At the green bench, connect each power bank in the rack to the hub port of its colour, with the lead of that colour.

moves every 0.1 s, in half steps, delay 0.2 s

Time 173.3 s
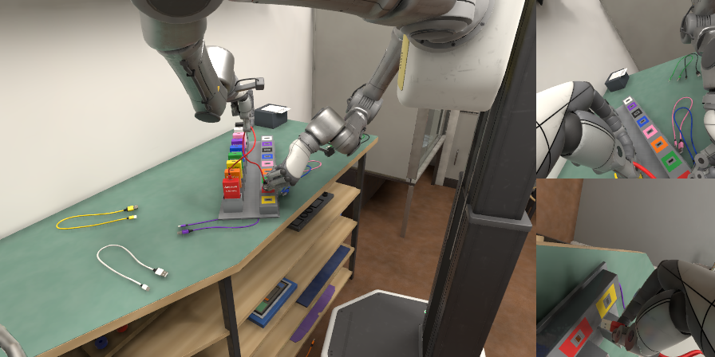C528 R496619464420556523488524404000t517543634i517559635m507549568r489546560e583592546 L487578465513597518489520403000t519455623i520446623m507451568r489454560e479490358

R503498532476488488500t504536481 Lt505468481
R502498526482492491500t504536481 Lt505468481
R503500518487494494500t504536481 Lt505468481
R502498510491496497500t504536480i508464478 Lt505468481
Rt504536480 Lt505468481
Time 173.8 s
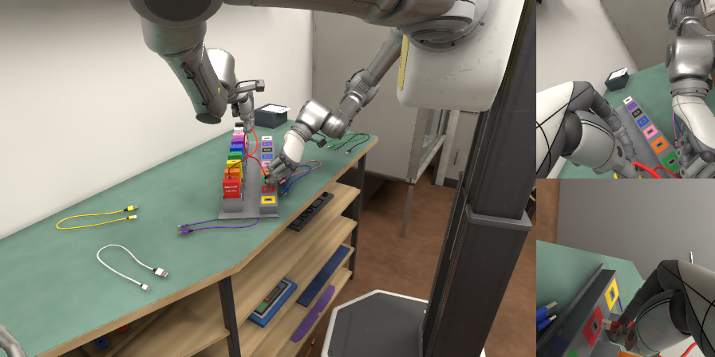C528 R497619471426567503499504400000t517543634i517559635m507549568r489547560e585581564 L487579466513597518489520403000t519455623i520446623m507451568r489454560e478491359

Rt504536481 Lt505468481
Rt504536481 Lt505468481
Rt504536481 Lt505468481
Rt504536481 Lt505468481
Rt504536481 Lt505468481
R504502499t504536481 L502500498t505468481
Rt504536481 Lt505468481
Rt504536481 L502498500t505468481
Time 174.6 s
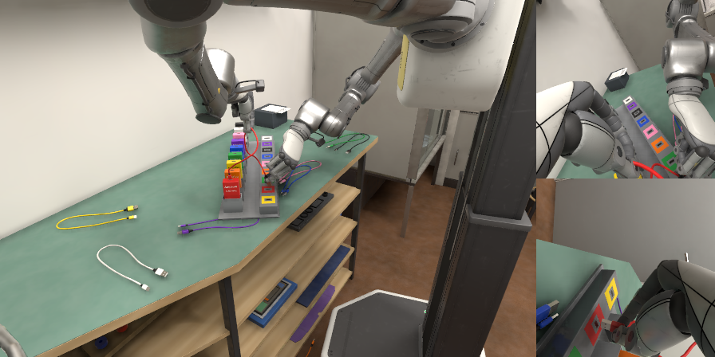C528 R497619472427568499501500400000t517542634i518559635m507549568r489547560e585579566 L487579466512597519489520403000t519455623i520446623m507451568r489454560e478491359

Rt504536481 Lt505468481
Rt504536481 Lt505468481
Rt504536481 Lt505468481
Rt504536481 Lt505468481
R502500500496496499500t504536481 L502502500t505468481
R503506504487490496500t504536481 L504506501t505468481
R501510506483490497500t504536481 L503508504t505468481
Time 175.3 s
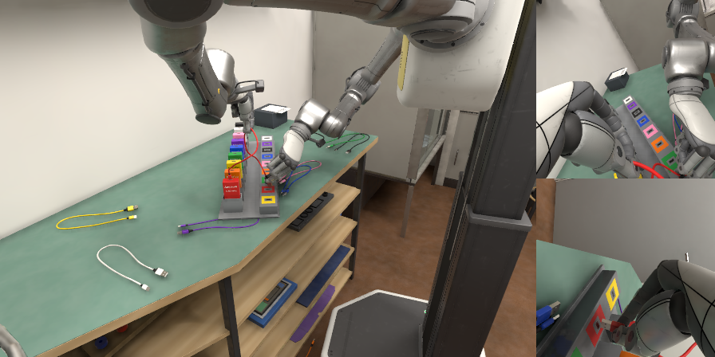C528 R497619472427568499501500400000t517542634i518559635m507549568r489547560e585579566 L487579466513597519489520403000t519455623i520446623m507451568r489454560e478491359

R497506505489494498500t504536481 L498506502t505468481
R496502503t504536481 L496504501t505468481
R496502499t504536481 L496502499t505468481
R494500499t504536481 L496500499t505468481
R494500499t504536481 L494500499t505468481
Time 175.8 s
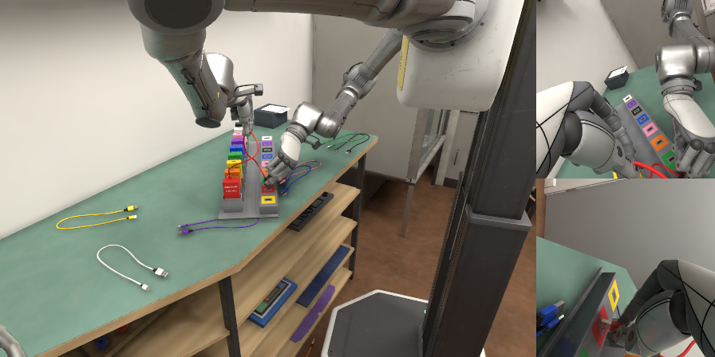C528 R497621473429569489507491401000t517542634i518559635m507549568r489547560e583575570 L486581466513597518489520403000t519455623i520446623m507451568r489454560e478493359

R496500501499500504500t504536481 L496500501t505468481
R500500500499500508500t504536481 Lt505468481
R504502499501500516500t504536481 Lt505468481
R508504501500498524500t504536481i508464478 L506498499t505468481
R512506500499494529500t504536481 L510500500t505468481
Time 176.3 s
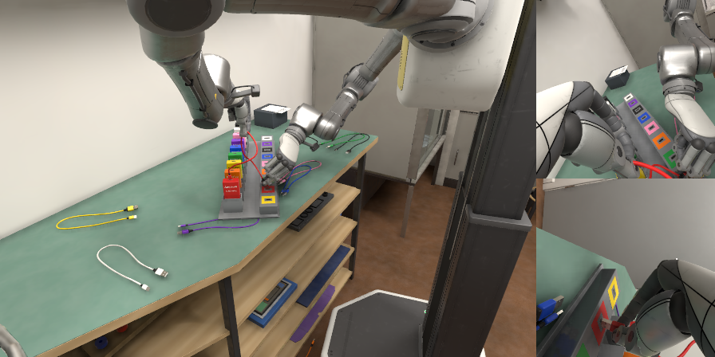C528 R495621473426566488508491401000t517542634i518559635m507549568r489547560e584576569 L484581466513597519489520403000t519455623i520446623m507451568r489454560e478494359

R512508500498492525500t504536481 L510504500t505468481
R508508501499494518500t504536481 L508506501t505468481
R506510501500500514500t504536481 L506506501t505468481
R504510499500502510500t504536481 L506504499t505468481
Rt504536481 Lt505468481
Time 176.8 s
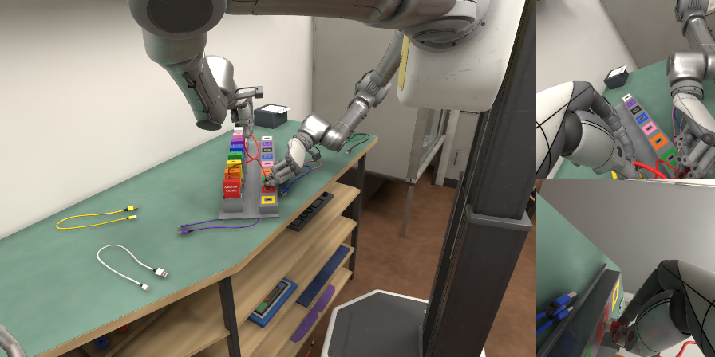C528 R497622473414549484514492401000t517542634i518559635m507549568r489547560e595582566 L486582466512597518489520403000t519455623i520446623m507451568r489454560e478494359

Rt504536481 Lt505468481
Rt504536481 Lt505468481
Rt503536481 Lt505468481
Rt503536481 Lt505468481
R502504500500500498500t503536481 L502500500t505468481
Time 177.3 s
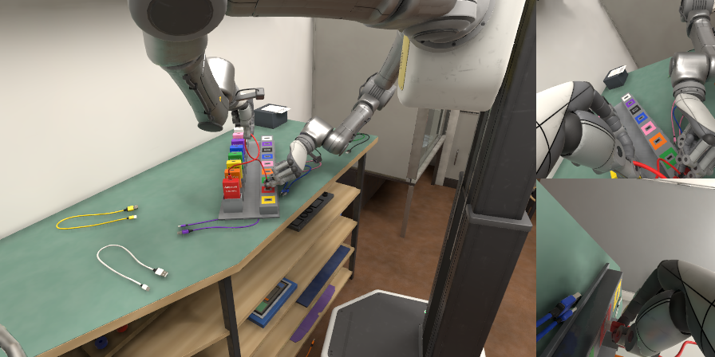C528 R497623473413546485514493401000t517542634i518559635m507549568r489547560e598585563 L487583466512597518489520403000t519455623i520446623m507451568r489454560e478495359

R500508502499498496500t503536481 Lt505468481
R500510502499496496500t503536481 L500502500t505468481
R500512502t503536481 Lt505468481
R498514500t503536481 L502502502t505468481
R500516500497500496500t503536481 L502504500t505468481
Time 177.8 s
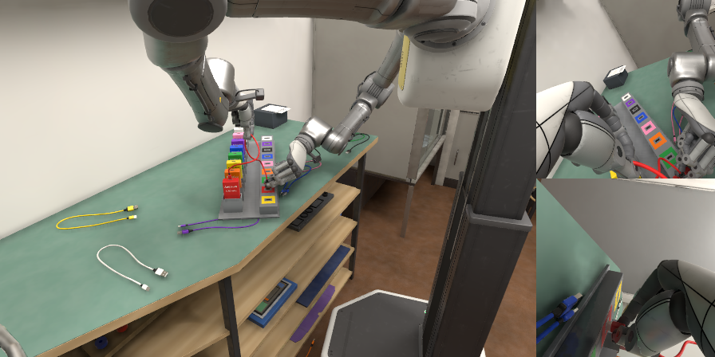C528 R497623473414547483515492402000t517542634i518559635m507549568r489547560e597584565 L487583466512597518489520403000t519455623i520446623m507451568r489454560e477495359

R500518502497498496500t503536481 L500504500t505468481
R498518502t503536481 Lt505468481
Rt503536481 L500500500t505468481
Rt503536481 Lt505468481
Rt503536481 Lt505468481
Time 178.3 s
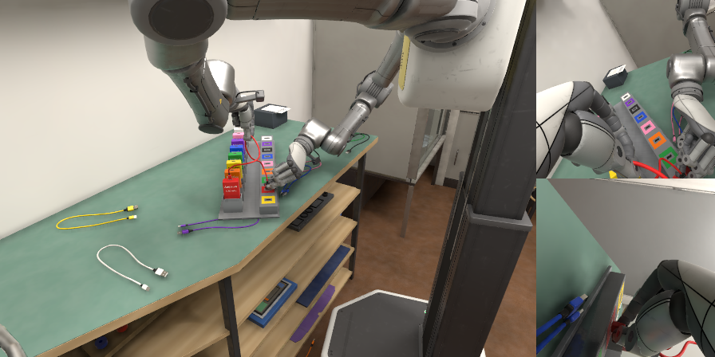C528 R497625473414547481516490402000t517542634i518559635m507549568r489547560e596583565 L487584467512597518489520403000t519455623i520446623m507451568r489454560e477496359

Rt503536481 Lt505468481
Rt503536481 Lt505468481
Rt503536481i508463478 Lt505468481
Rt503536481 L500500498t505468481
Rt503536481 Lt505468481
Rt503536481 Lt505468481
Rt503536481 Lt505468481
Rt503536481 Lt505468481
Rt503536481 Lt505468481
Rt503536481 Lt505468481
R498510500t503536481 L500500500t505468481
R498506500502502498500t502533484i507466481 Lt505468481
R498504500502502500500t501516494i503484493 Lt505468481
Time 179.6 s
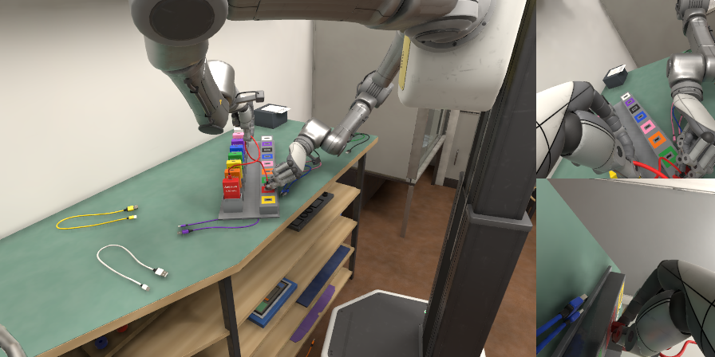C528 R497625473414547481516490402000t517542634i518559635m507549568r489547560e596583565 L487584466512597518489520403000t519455623i520446623m507451568r489454560e477497359

R498502500t500499500i500499500 Lt505468481
Ri500501500 Lt505468481
Lt505468481
R500500498t500499500i500500499 L502498500t505468481
Rt500498500i500501500 Lt505468481
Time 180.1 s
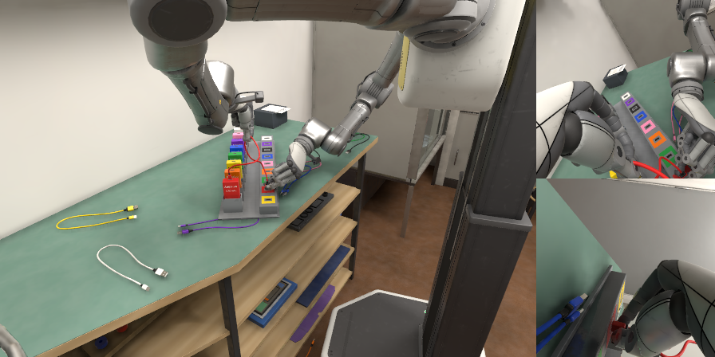C528 R497625473414548482516491402000t517541634i517562636m507549568r489547560e597584565 L486584466512597518489520403000t519455623i520446623m507451568r489454560e477497359

Rt499494500i499505500m500500502r500499502 Lt505468481
Rt499490500i499509500r500498505 Lt505468481
Rt499493500i499507500m500499507r500499506 Lt505468481
Rm500499504r500499506 Lt505468481
Rm499499507r500499505 Lt505468481
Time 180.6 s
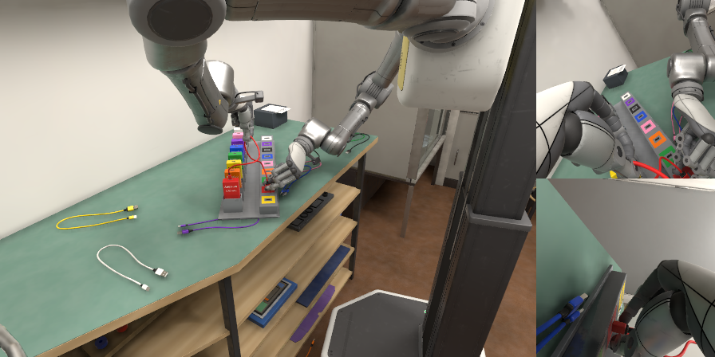C528 R497625473414548482515491402009t516533634i517568635m507548570r489545564e596584565 L486584466512597519489520403000t519455623i520446623m507451568r489454560e477496359

Rm499500506r500498504 Lt505468481
Ri500499500m500500506r500499503 Lt505468481
Rm500500502 Lt505468481
Rm500500501 Lt505468481
Lt505468481
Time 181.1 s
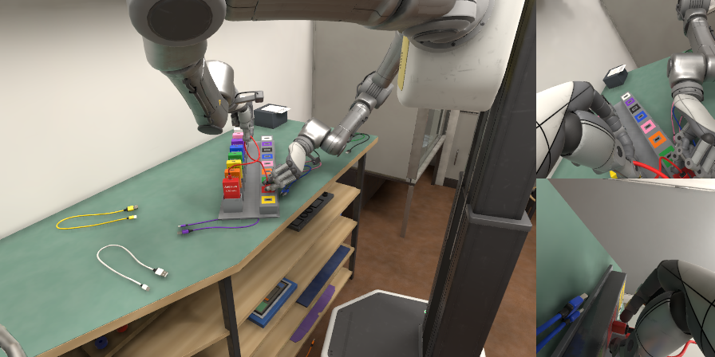C528 R497625473414548482516491402011t515531634i516570636m507547579r489543571e596584565 L486584466512597519489520403000t519455623i520446623m507451568r489454560e477496359

Rm500500501 Lt505468481
Lt505468481
Lt505468481
Lt505468481
L504498501t505468481
Lt505468481
Lt505468481
Lt505468481
Lt505468481
Lt505468481
Lt505468481
Lt505468481
Lt505468481
Lt505468481
Lt505468481
Lt505468481
Lt505468481
Lt505468481
Lt505468481
Lt505468481
Lt505468481
Lt505468481
Lt505468481
Lt505468481
Lt505468481
Lt505468481
Lt505468481
Lt505468481
Lt505468481
Lt505468481
Lt505468481
Lt505468481
Lt505468481
Lt505468481
R504496501 Lt505468481
R512492502 L502500498t505468481
R520484501 L502502498t505468481
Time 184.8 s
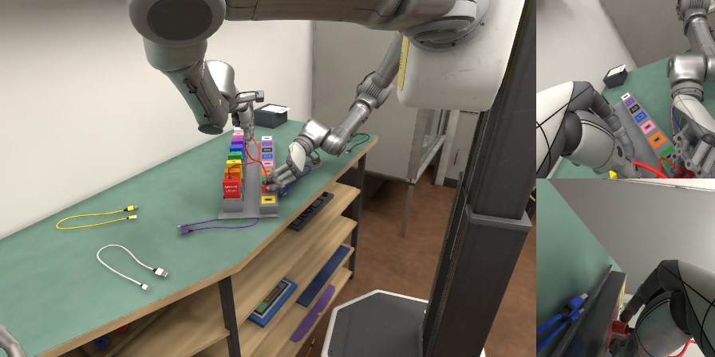C528 R497625473414548482516491402011t515531634i516570636m507547580r489544571e596584565 L486584467512597518489520403000t519455623i520446623m507451568r489454560e477496359

R533474501 L501504496t505468481
R539462502502502500500 L501504494t504471483i507527478
R536448498502504502500 L501506494t502480489i504518487m500501503r500501503
R527430490502508502500 L501508494t501492496i501506496m500501505r500501506
R514414484502512502500 L501508492t499503500i499494501m499501511r500504508
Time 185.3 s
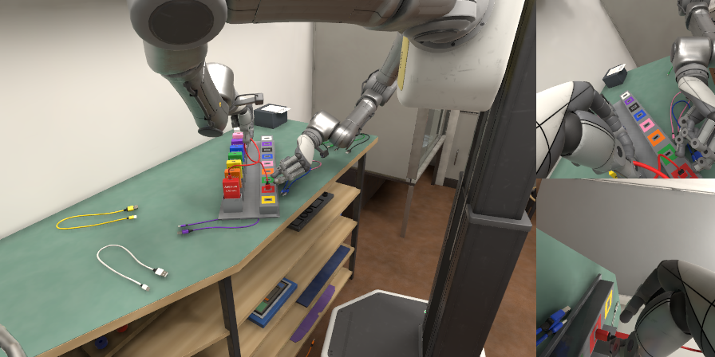C528 R504618473414548484514492401011t515531634i516570636m507547580r489544571e601582567 L486585465513597519489520403000t519455623i520446623m507451568r489454560e478497358

R504402477505514503500 L501508492t500500499i499497501r500502508
R502396473505514503500 L499508492t499504499i499495501
R502396473505516503500 L499508492t500502499i500498500m500500502
R500394474505516503500 L501508492t499506500i499495500m500500502
R500406478505514503500 L501506494t500503500i500498500m500500501
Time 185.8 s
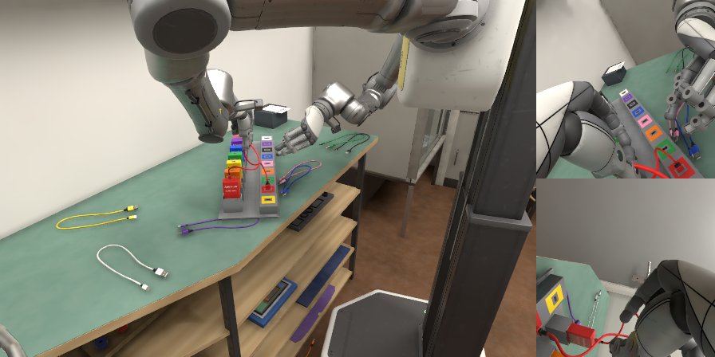C528 R506593468412547495503496400011t515531634i517570636m507547580r489544571e600584564 L486588463513597518489520403000t518458622i519440624m507453579r489457571e478500357

R501436484502510502500 L501504496t499506499i499495500
R503462491500506502500 Lt499509499i499493500
R501472496500506502500 L504500499t498512499i499491500
R503474495502504502500e462494492 Lt498514499i499490500
R503474493502504502500e440470516 L502500500t498515498i499490500
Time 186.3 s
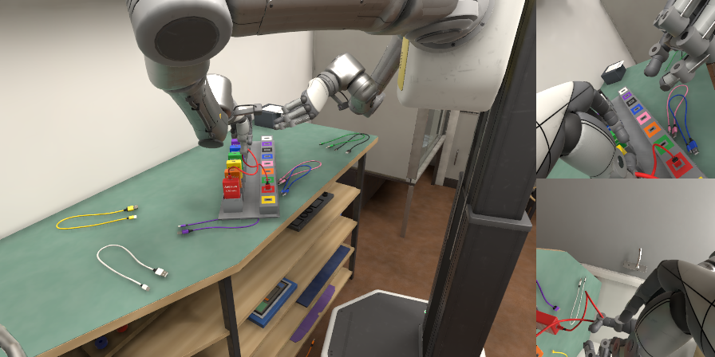C528 R506574464411545505493498400011t515531634i517570636m507547580r489544571e587588555 L485590462513597519489520403009t517468622i518433624m507453580r489457571e479501356

R502474488e390418548 Lt498516498i499489500
R500474490500502500500e342350575 L500500500t499507499i499497500
R501478494e332310564 L502502498t499505499i499497499
R500482498502502500500e347300533 Lt499504502i499496502
R503484495502502498500e357288495 Lt498507505i499492505
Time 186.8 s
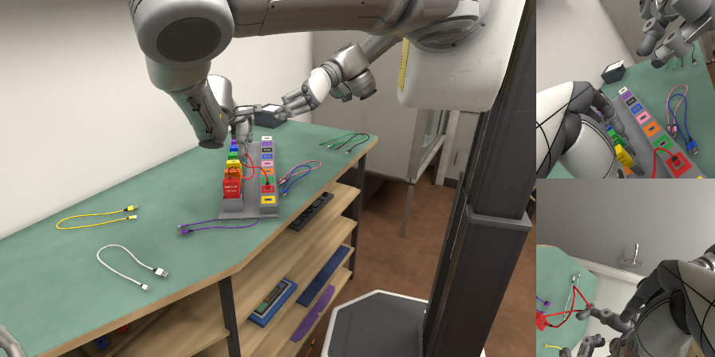C528 R506567461411544509490499401011t515531634i517570636m507547580r489544571e563571562 L485590462512597519489520403034t514487621i517420624m507453580r489457571e479502355

R505484493500502498500e365266457 Lt499504505i500493506
R500484502502504498500e401290439 Lt500500503i501499501
R499490506e453374461 L502500500t500500502i501498502
Re489454492 Lt499503502i500497502
L503498504t500501503
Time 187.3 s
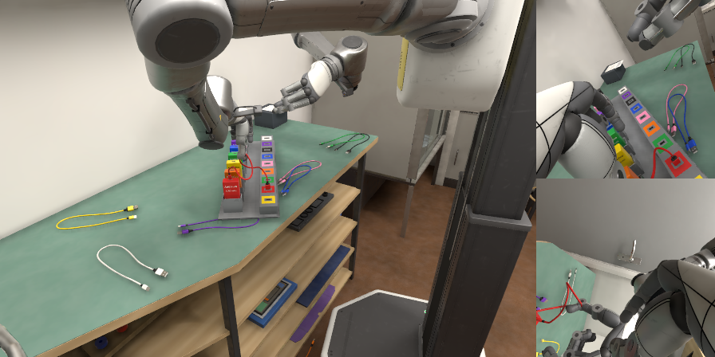C528 R506563461410543511488500401011t515531634i517570636m507547580r489544571e526516558 L485590461513597519489520403043t512492626i516412629m507453580r489457571e479502355

R503498504500500500500 Lt500497502
Li500500501
Lt501497501
hold
hold
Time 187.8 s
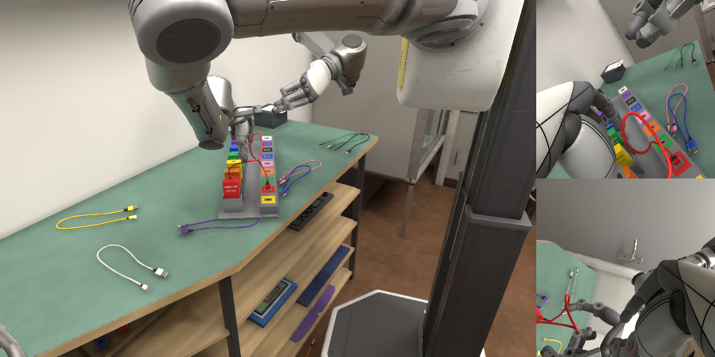C528 R506563462411544512487500401011t515531634i516570636m507547580r489544571e524511556 L485591461513597518489520403043t512490630i516409631m507453580r489457571e479502355

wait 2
R504500501
L502496500
L502490500
L502482498
L501474496
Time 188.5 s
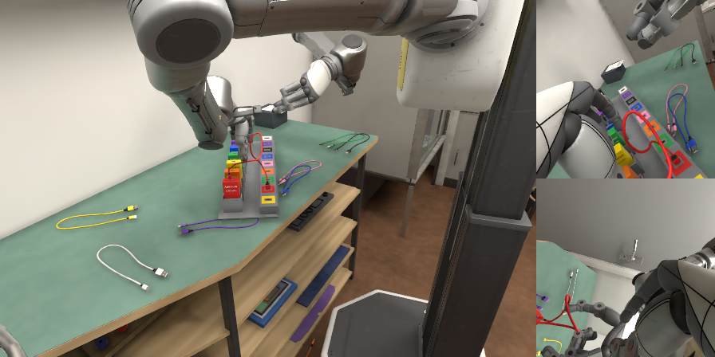C528 R506563461411544512487500401011t515531634i517570636m507547580r489544571e524511556 L485590461512597519489520403042t512489630i516409632m507453580r489457571e479502355

L499466494
L497462494
L497462494
L499462494
L497462492
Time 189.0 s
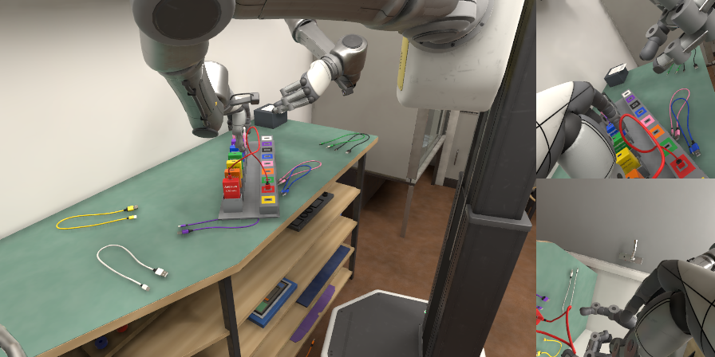C528 R506563461411544512487500401011t515531634i516570636m507547580r489544571e524511556 L484582460512597519489520403042t512489630i516409632m507453580r489457571e480495353

L497462494
L499468496
L499476496
L500484498
hold
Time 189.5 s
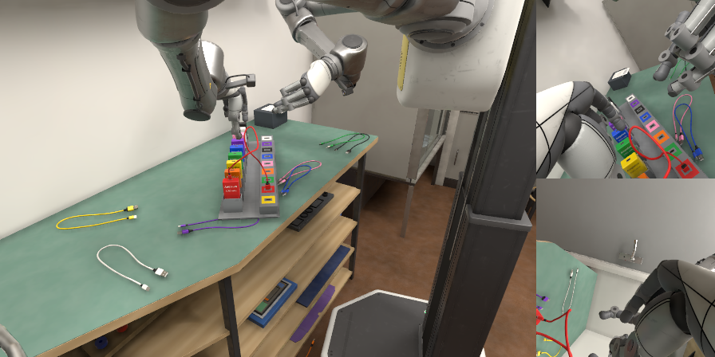C528 R506563461411544512487500401011t515531634i517570636m507547580r489544571e524511556 L483574458512597519489520403042t512489630i516409632m507453580r489457571e483487351

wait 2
L504498501
hold
L505498503
hold
L504498501
hold
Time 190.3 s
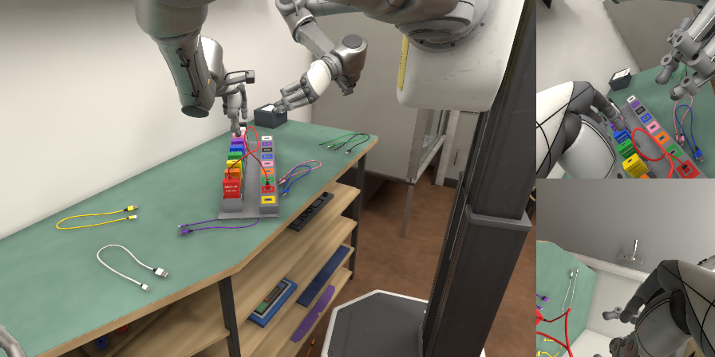C528 R506563461411544512487500401011t515531634i517570636m507547580r489544571e524511556 L483572457513597519489520403042t512489630i516409632m507453580r489457571e483486350

hold
R500498512t500502500i500496500e507480515 L499498494t501498497i500503497
R496498527t501504500i501494500e514468526 L495498483t502494494i500506494
R492498548i501494500e533466551 L489498469t502492492i500509492
R488498565t500504500i500495500e553466576 L485498456t502490495i500509495
R483498584t501503501e575460589 L481498444t502491498i501509498
R481500592t501503500e588458593 L476498439i500503500
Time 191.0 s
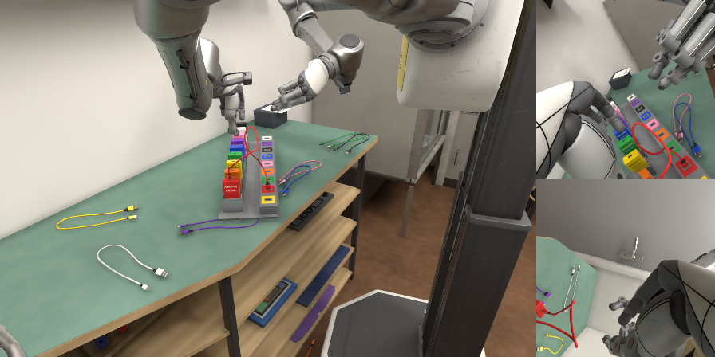C528 R504563467411544512487500401005t516534634i517564636m507547580r489544571e528506562 L481572453512597519489520403032t514483625i516416626m507453580r489457571e485486347

R482500586i500498499e586460581 L476498443t501496500i501504500
R486500573t500502500i500500499e577470562 L482500450t500500501i500501500
R488498553i500501500e557482541 L486500464t499500501i501509498m500500499r500500499
R493498534t500501500e536488524 L492498477t500499499i500501500m500500501r501500500
R497500517e516492510 L496498488t501491497i501506498m500500499r500500499
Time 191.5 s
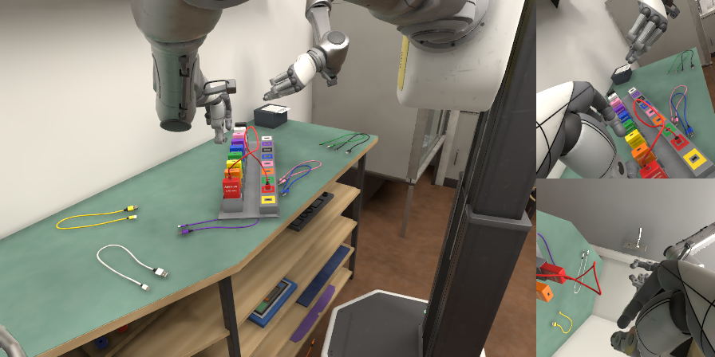C528 R500563488411544511487500401000t516538634i517560635m507547580r489544571e550496584 L475572439512597519489520403019t516474623i517424624m507453580r489457571e493486336

Lt501498499i500497501m500500501r500500501
R502498500
L504498501i499497501
hold
hold
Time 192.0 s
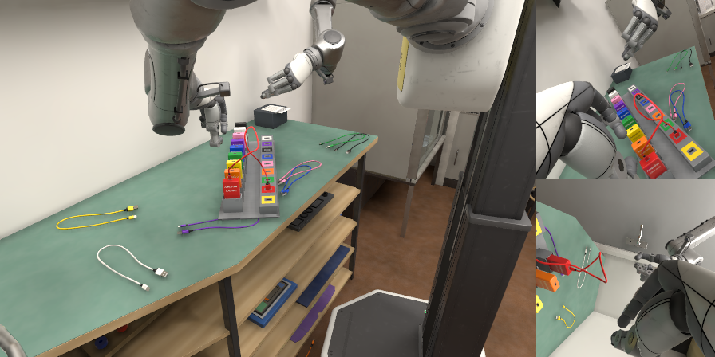C528 R498563494411544512487500401000t517539634i517562636m507547580r489544571e554495587 L473572435513597519489520403013t516470622i518428623m507453580r489457571e495486335

R504498499
R502496500
R502496500
hold
hold
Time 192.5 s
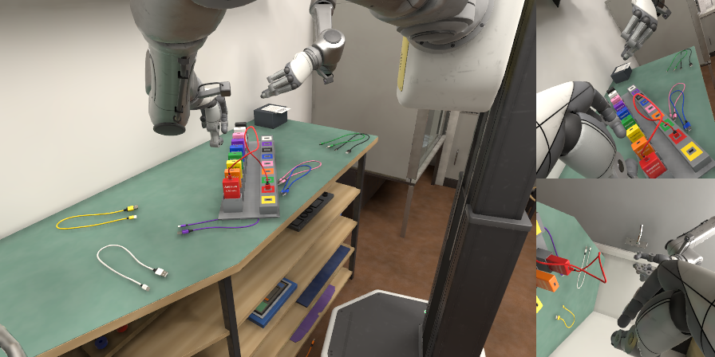C528 R498563494411544512487500401000t517539634i517562636m507547580r489544571e554495587 L473572435513597519489520403016t516472622i517426624m507453581r489457572e495486335

B497499501
B487494503
R506498499 B473487507
B461482510
B453478512
B449477513
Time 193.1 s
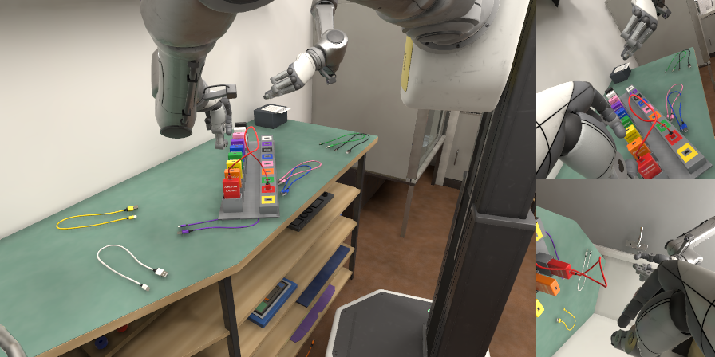C528 R500563493411545511488500401000t517539634i517562636m507547580r489544571e559495587 L476573434513597519490520403016t516472622i517426624m507453581r489457572e502486334

B450477513
B456479512
B465483510
B477490506
B491496502
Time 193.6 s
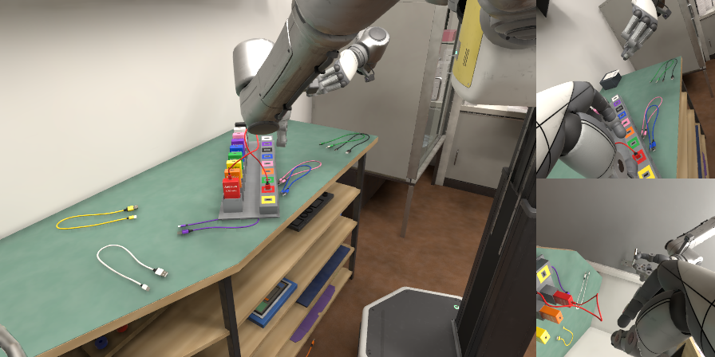C528 R532562491410544507493500400000t517539634i517562636m507547580r489544571e581495587 L510571430511597519495520402016t516472622i517426624m507453581r489457572e536486332

hold
hold
hold
hold
hold
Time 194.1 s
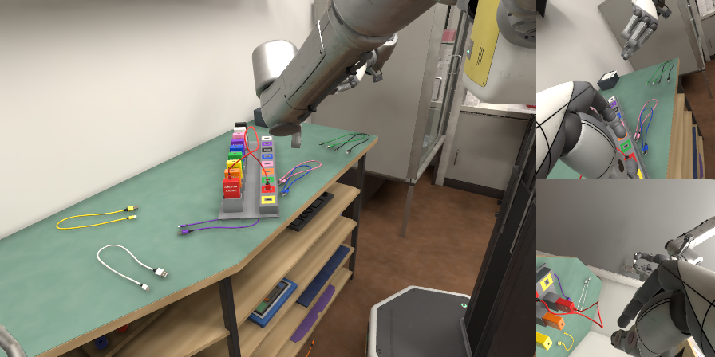C528 R535563491410544506494500400000t517539634i517562636m507547580r489544571e586495587 L515572430511597519496520402016t516472622i517426624m507453581r489457572e544486332

hold
hold
hold
hold
hold
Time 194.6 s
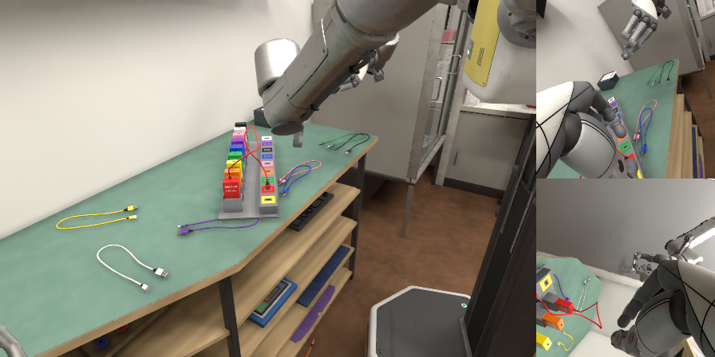C528 R537563490410544506494500400000t517539634i517562636m507547580r489544571e586495587 L516572430511597519496520402016t516472622i517426624m507453581r489457572e544486331

R501504504502500500500
R488520516506500497500e510510511
R473540533511500490500e523524518
R460558553516500485500e537536530
R451570575517498481500e548540535
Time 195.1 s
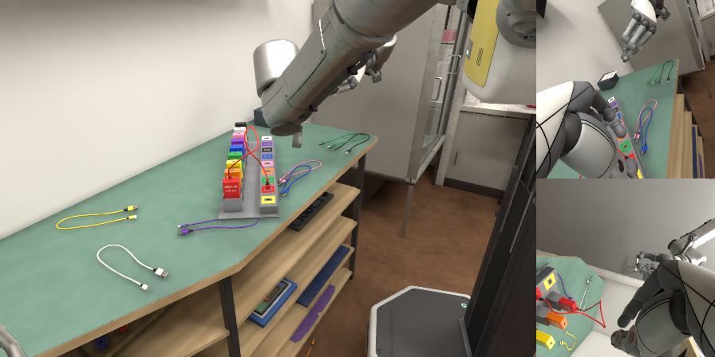C528 R535565492411545506494503400000t517539634i517562636m507547580r489544571e587496587 L516572430511597519496520402016t516472622i517426624m507453581r489457572e544486331

R451576595515498477500e557542539
R454576613508498476500e565546536
R462566628502496477500e573546535
R470552639495496481500e576540532
R481534643488496488500e578534528
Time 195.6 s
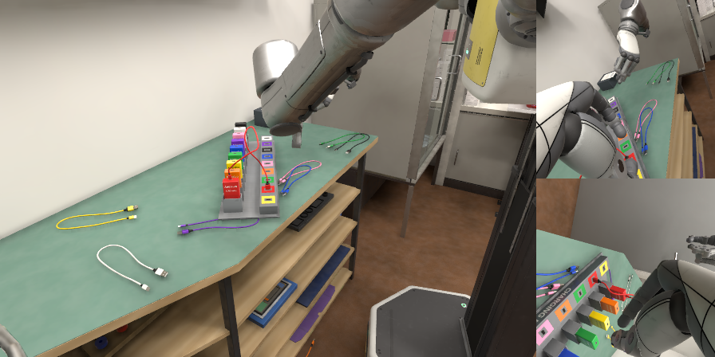C528 R522585514421560512497516401000t517539634i517562636m507547580r489544571e601506597 L516572430511597519496520402016t516472622i517426624m507453581r489457572e544486331

R491516641485498494500e573526523
R499498628484500503500e566518518
R504488611487500506500e551512512
R504484586489500508500e540508508
R503486558493502507500e525506504
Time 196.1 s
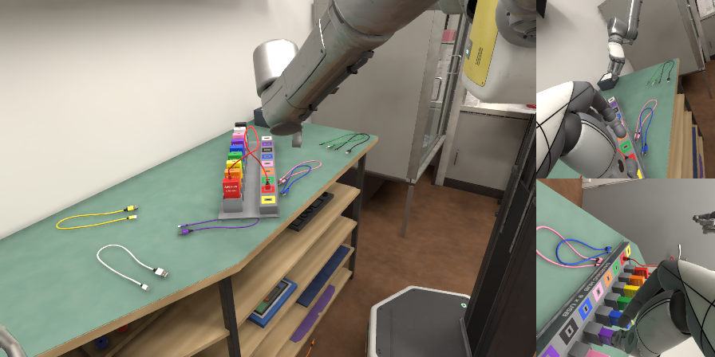C528 R517593552426568503502506400000t517539634i517562636m507547580r489544571e622514604 L516572430511597519496520402016t516472622i517426624m507453581r489457572e544486331

R504494526
hold
hold
hold
hold
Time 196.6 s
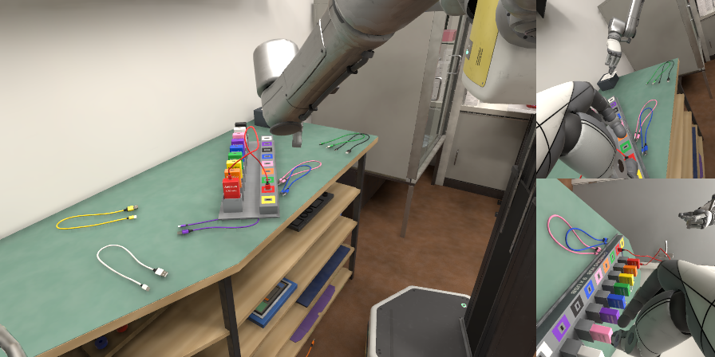C528 R518591566424565499501500400000t517539634i517562636m507547580r489544571e629515605 L516572430511597519496520402016t516472622i517426624m507453581r489457572e544486331

hold
L503502508500500502500
L503510520501498504500
L503518532503496506500
L503526546505494507500e475538518
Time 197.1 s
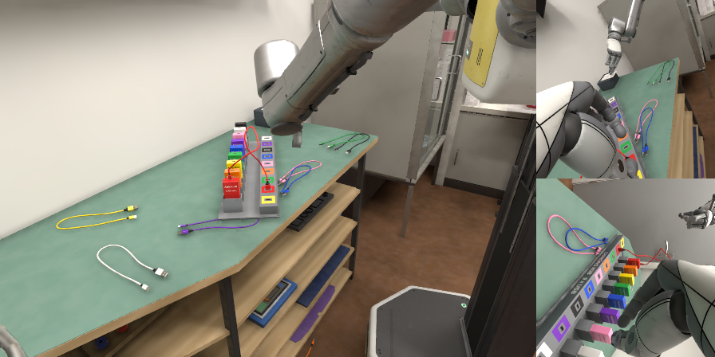C528 R518591566424565499501500400000t517539634i517562636m507547580r489544571e629515605 L516572431510598519496520402016t516472622i517426624m507453581r489457572e544486332

L508530560506494509500e471550519
L512530573510490511500
L516530585514486512500
L521526592518484511500
L524518597522478511500
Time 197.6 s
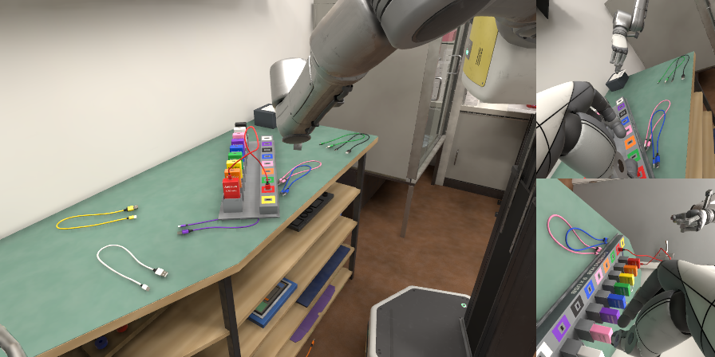C528 R518591566424565499501500400000t517539634i517562636m507547580r489544571e629515605 L517580448502597526501526403016t516472622i517426624m507453581r489457572e537497337

L524506599528470508500
L524492595534464507500e499634533
L520478584537456504500e514644534
L509466565540448499500e531652531
L496458537539440494500e552656530
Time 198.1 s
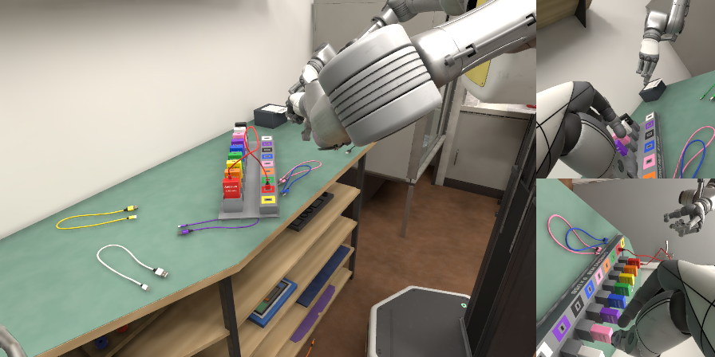C528 R518591566424565499501500400000t517539634i517562636m507547580r489544571e629515605 L522582475486588546523548415016t516472622i517426624m507453581r489456572e532524346

L487458510540434487500e570658531
L489470492543436477500e589654534
L493488483543444469500e605646537
L494502475543450465500e620634541
L488512461543448463500e629620544
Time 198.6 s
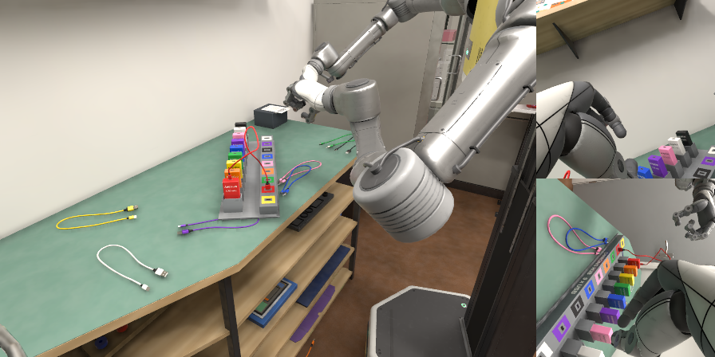C528 R518591566424565499501500400000t517539634i517562636m507547580r489544571e629515605 L519572482468572562568563463016t516472622i517426624m507453581r489456572e546564354

L483524444539446463500e635604545
L484536428535446464500e639584544
L486544417531446467500e635566543
L491550410525446468500e627550544
L497554409519448470500e617538546
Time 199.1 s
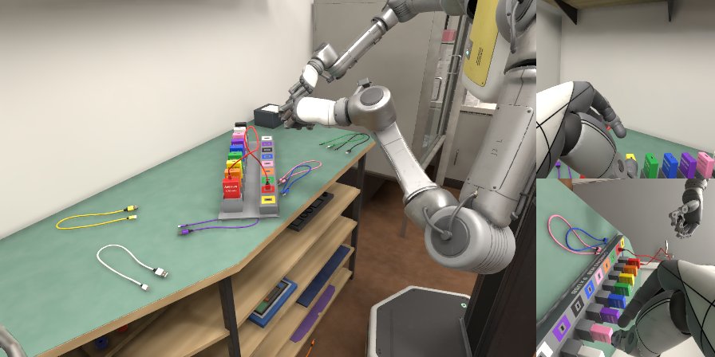C528 R518591566424565499501500400000t517539634i517562636m507547580r489544571e628515605 L515577471461562568590540516016t516472622i517426624m507453581r489457572e581594364

L504554414516454473500e604526542
L509552419513458478500e591518538
L513544429509464482500e574512532
L513536443508472485500e555506527
L511526458504480489500e538504520
